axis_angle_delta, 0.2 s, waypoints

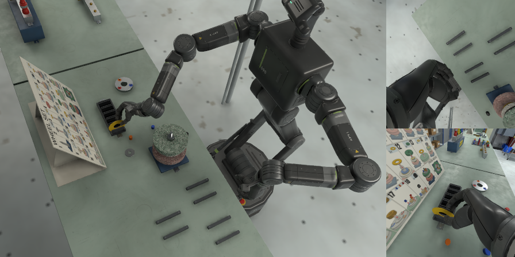R 662 -219 931, 50 -1 -87, -1 -100 0, 18, tips 15 30 124, 24 64 125, 6 64 125, -10 40 66, -21 39 60. L 392 319 1047, 8 -75 -66, 1 -66 75, 40, tips 15 -19 124, 21 -74 125, 4 -75 125, -12 -75 122, -28 -77 109. Base. Camera 965 696 2294, -35 -45 -82, -87 48 11

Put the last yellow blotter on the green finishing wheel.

right position: 0.0 0.1 0.0; gripper: 1.6; thumb: 0.0 0.3 0.0; index: 0.0 -0.3 0.0; middle: 0.0 -0.3 0.0; little: 0.1 0.0 0.0
left position: 0.0 0.0 0.0; gripper: 4.0; thumb: 0.0 0.0 0.0; index: 0.0 0.1 0.0; middle: 0.0 0.0 0.0; ring: 0.0 0.0 0.0; little: 0.0 0.0 0.0
base: 0.0 0.0 0.0
